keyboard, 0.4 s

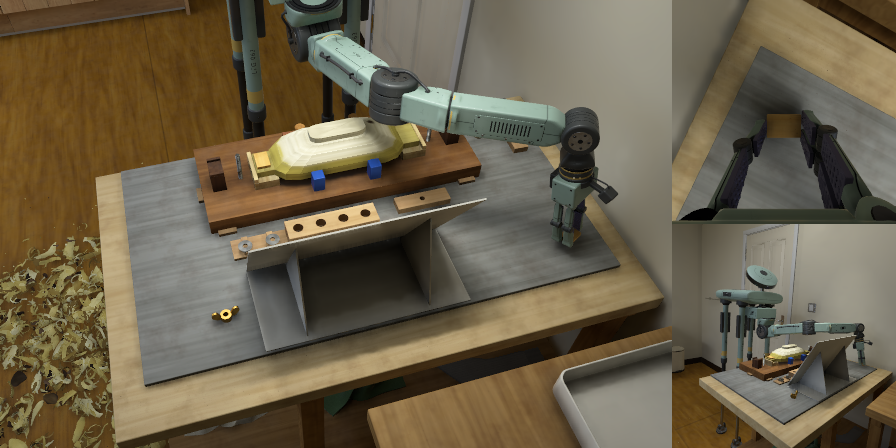R 503 1067 859, 17 97 -18, -73 0 -69, 43. Base. Camera 1120, 1 78 63, 100 -1 0

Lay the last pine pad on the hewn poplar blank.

> a85 r24 w34 q13 x6
